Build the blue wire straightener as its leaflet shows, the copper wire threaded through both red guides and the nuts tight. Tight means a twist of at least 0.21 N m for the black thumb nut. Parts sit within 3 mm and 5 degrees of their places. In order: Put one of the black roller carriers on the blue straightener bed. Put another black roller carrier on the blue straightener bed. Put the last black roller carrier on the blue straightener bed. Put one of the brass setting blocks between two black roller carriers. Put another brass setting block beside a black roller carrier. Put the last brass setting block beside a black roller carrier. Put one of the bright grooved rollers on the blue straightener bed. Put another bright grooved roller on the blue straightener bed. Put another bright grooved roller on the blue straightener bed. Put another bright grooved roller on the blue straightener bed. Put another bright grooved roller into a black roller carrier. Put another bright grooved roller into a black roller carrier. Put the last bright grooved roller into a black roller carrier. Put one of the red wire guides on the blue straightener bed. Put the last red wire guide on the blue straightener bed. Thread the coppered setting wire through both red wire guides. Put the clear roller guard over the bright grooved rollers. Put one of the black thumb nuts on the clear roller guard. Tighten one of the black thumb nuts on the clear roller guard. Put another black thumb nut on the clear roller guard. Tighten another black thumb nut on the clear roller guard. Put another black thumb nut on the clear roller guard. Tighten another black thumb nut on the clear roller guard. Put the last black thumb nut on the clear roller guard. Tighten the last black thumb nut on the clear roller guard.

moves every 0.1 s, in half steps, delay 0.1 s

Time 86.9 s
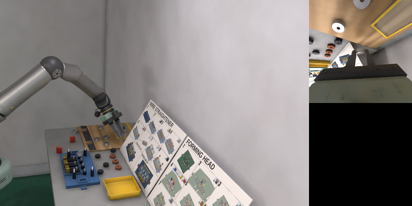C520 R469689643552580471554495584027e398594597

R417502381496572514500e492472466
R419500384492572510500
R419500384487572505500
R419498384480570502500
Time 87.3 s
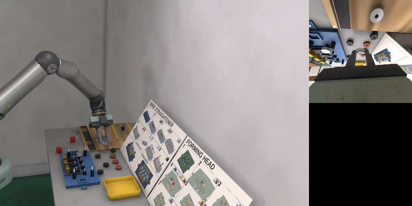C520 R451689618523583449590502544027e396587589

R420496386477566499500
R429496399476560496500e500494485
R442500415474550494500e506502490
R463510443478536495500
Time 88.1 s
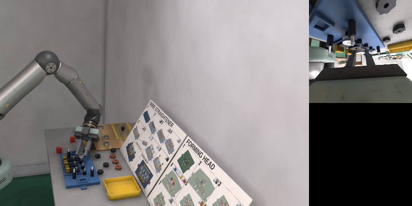C520 R430691589487566426598500483027e397586587

hold
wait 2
R500502500
R500506500
R500508500
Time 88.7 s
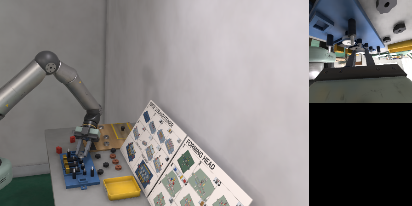C520 R430691589487566426598500483027e397586587

R500508500
R500508500
R500510500
R500510500
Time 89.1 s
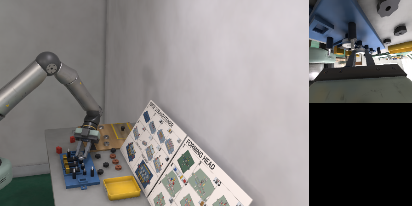C520 R430693589487566426598500483027e397587587

R500508500
R500508500
R500508500
R500506500
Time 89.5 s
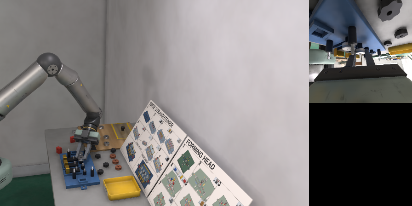C520 R430695589487566426598500483027e398588588

hold
hold
R500500500
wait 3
R500500500500500500515
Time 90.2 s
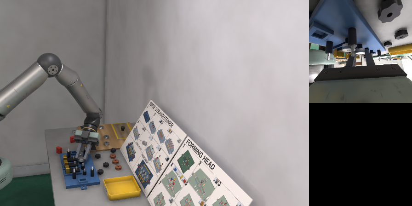C520 R430696589487566426598500483027e398589588

R500500500500500500510
hold
hold
R500492500
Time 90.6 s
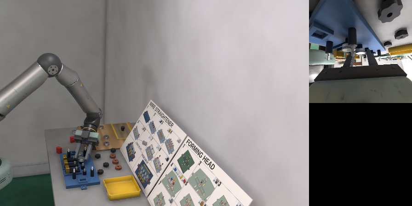C520 R430696589487566426598500483037e398589588

R500474500
R501462507506498500500
R510462524518494503500
R519474547530488506500
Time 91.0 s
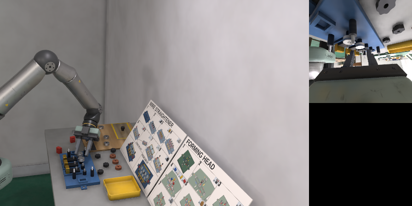C520 R431690590487568428599501484037e396585587

R532490578538482507500
R542502606544480508503
R549508620547478507500e525520493
R552506626550474506500e529526493
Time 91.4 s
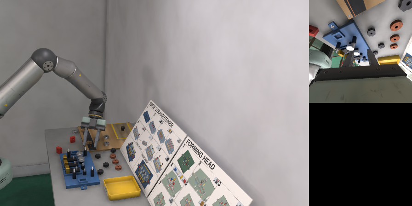C520 R438688609492586450600510500040e395583583

R553506628549472503500e530528495
R548508620548474500500
R538516596542476498500
R528524568535480495503
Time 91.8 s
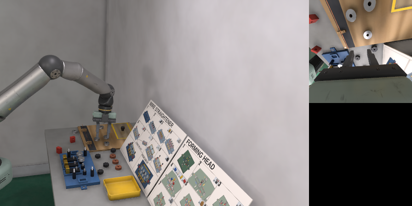C520 R448689633496598479598509520040e402589583

R514534538526486496500
R506534518519490497500
hold
R500506500
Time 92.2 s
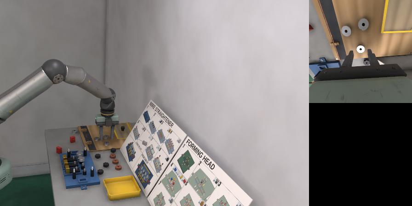C520 R452695643500600499594501533043e405593580

hold
hold
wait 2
R500510500
R501522503502498501500
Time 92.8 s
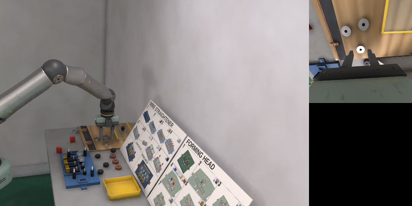C520 R452696643500600500594500533043e406593580

R501528503
R502526501
R500522500
R501514498
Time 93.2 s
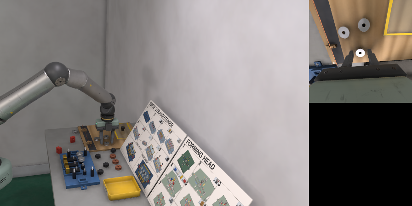C520 R452701644500600500594500534043e407596581

R501506498
R500502500
R500500500500500500472
hold
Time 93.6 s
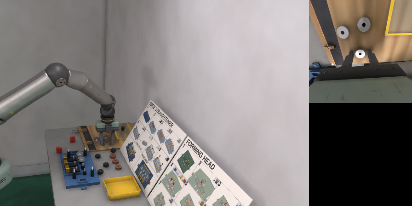C520 R452703644500600500594500534043e408596581

R500500500
hold
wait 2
R498480499500508500500
R498460495500518500500
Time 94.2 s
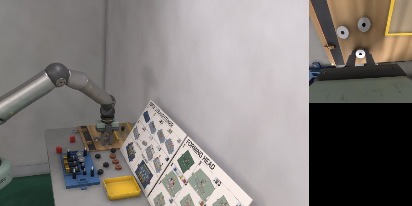C520 R452703644500600500594500533028e408596581

R495446481500534500500
R489444463500550500500
R481458436500558500500e461446464
R475480409499562502500e458446454
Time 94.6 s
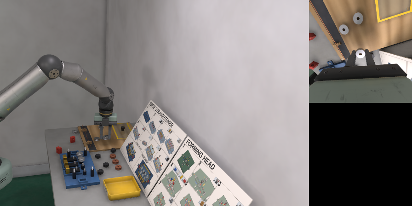C520 R451691638501600501600499503028e402588578

R473494393499566502500e455448453
R469498387500566500500e451450456
R468500385500566500500e450454459
R469498383499566502500e451460462
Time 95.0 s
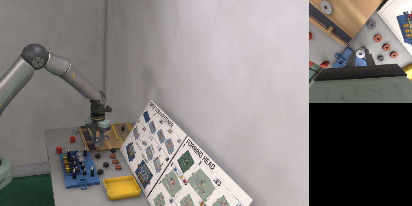C520 R444690614501600501589500454028e392576568

R468498385499566502500e452464465
R467500387499564502500e454470470
R472502402498556499500e461476475
R479502422498546499500
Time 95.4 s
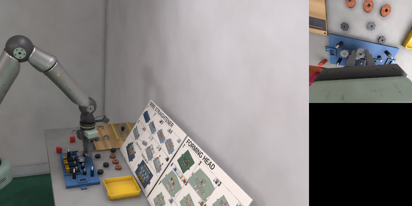C520 R437690588501600501556500417028e381568560

R488510452499534502500
R495520476499524502500
R499514493500512500500
R498504499
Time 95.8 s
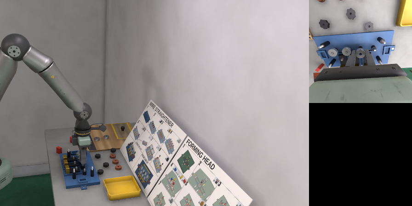C520 R435693579500600500534500406028e378566557

hold
hold
hold
R502504501
R502508501
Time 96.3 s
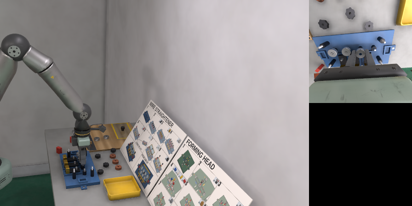C520 R434693579501600500534500406028e378566558

R502508501
R500508500
R500508500
R500508500
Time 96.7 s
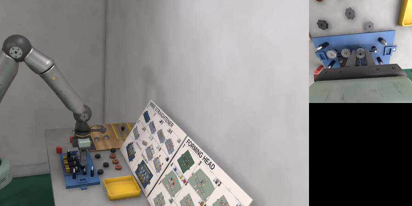C520 R435695579500600500534500406028e380567558

R500508500
R500510500
R500510500
R500508500
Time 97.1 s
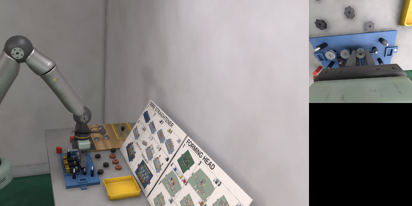C520 R435697579500600500534500406028e381568558

hold
hold
R500500500
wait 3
R500500500500500500515
R500500500500500500509
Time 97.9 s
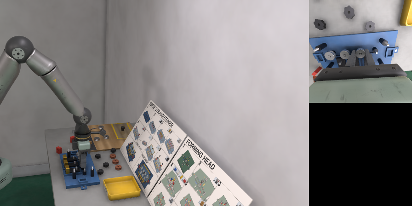C520 R435697579501600500534500406028e381568558

hold
hold
R500494500
R500476500
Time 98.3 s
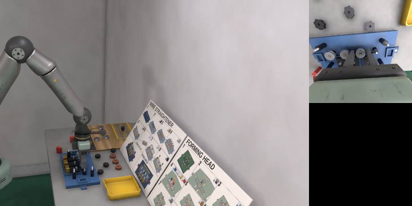C520 R435697579500600500534500406037e381568558

R500460504500494500500
R502452516500480500500
R502458538500466500500
R503478571500454500500
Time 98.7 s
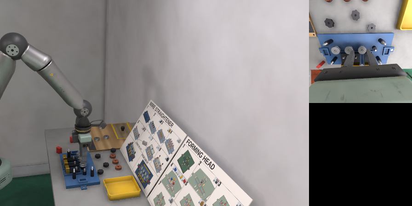C520 R435688582501600501544500410037e376565558

R505494597500448500503
R504500614498444499500
R504500621498440499500
R506500626500438500500e546530536
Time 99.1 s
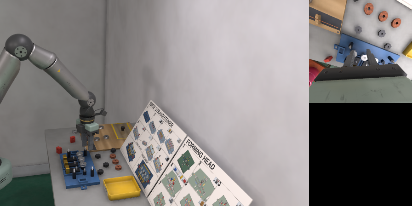C520 R436687604501600500577499436037e379567563

R506500626502438501504
R505500623500438500500
R505502623500440500500
R506502622500440500500
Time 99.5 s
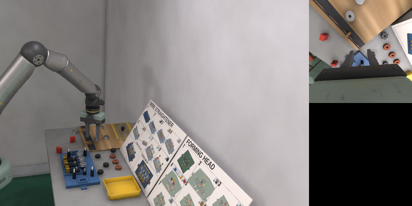C520 R437687632500600500598500479041e389575573

R505506608500444500500
R503522581502450501500
R502536553502456501500
R502542527501466498500
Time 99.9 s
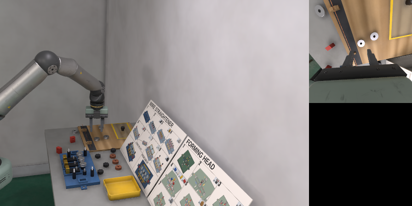C520 R438690653499600500598501520041e397586584

R501536509501478498500
R500518500
Re507506494
R500498500500500500500
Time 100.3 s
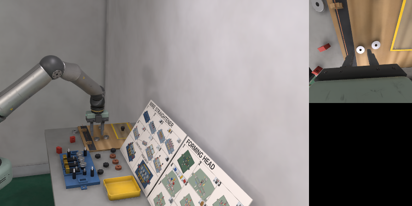C520 R438696655500600500594500534041e401591587

hold
hold
R500512500
R502522501
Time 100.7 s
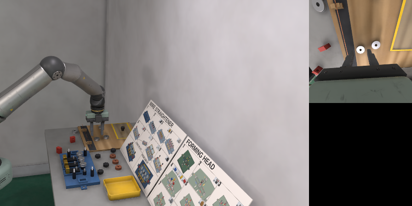C520 R438696655500600500594500534041e401591587

R502526501
R500526500
R500522500
R500514500
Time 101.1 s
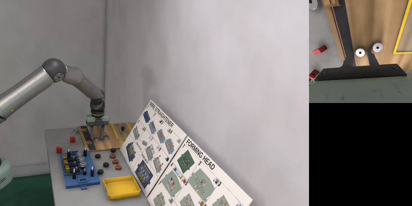C520 R438701655500600500594500534041e403594588

R500506500
hold
R500502500500500500474
hold
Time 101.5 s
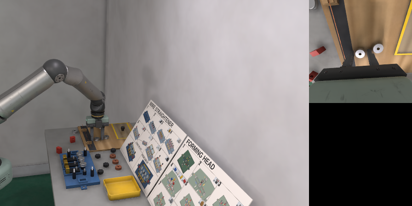C520 R438703656500600500594500534041e403595588

R500500500
hold
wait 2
R500480500500504500500
R499460497500510500500
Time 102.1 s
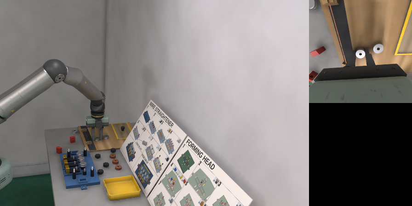C520 R438703655500600500594500533028e403595589

R500444485500524500500
R501438466500540500500
R500450437500548500500
R501470416500548500500
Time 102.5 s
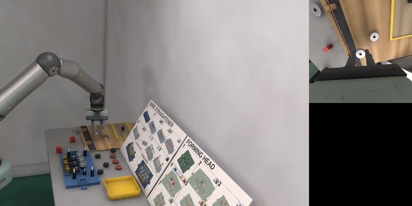C520 R438691650500600500599500511028e398587585

R501486399500548500500
R499496387499550502500
R499498383499550502500e471464445
R501500383500550500500
